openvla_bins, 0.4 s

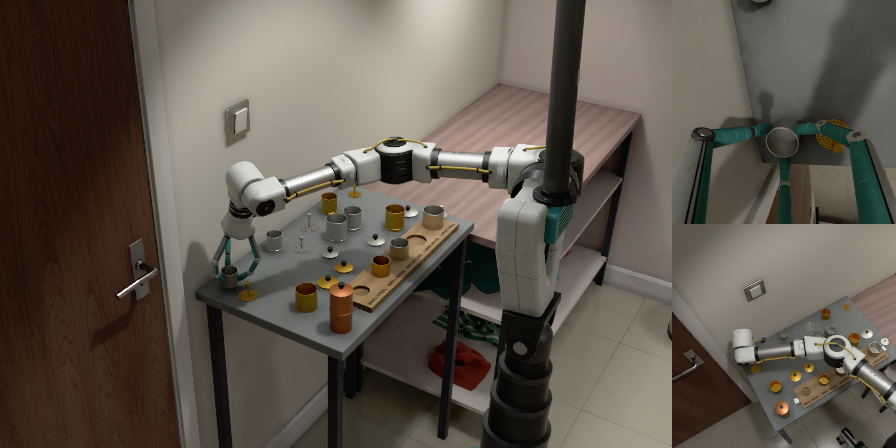R -268 126 2123, -20 77 61, 31 64 -70, 37, tips 0 -25 198, 20 13 198, -21 14 199. Base. Camera 1223, 0 -86 -51

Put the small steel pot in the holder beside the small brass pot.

188 120 113 122 132 122 32 128 127 128 129 129 128 128 128 128 128 128 128
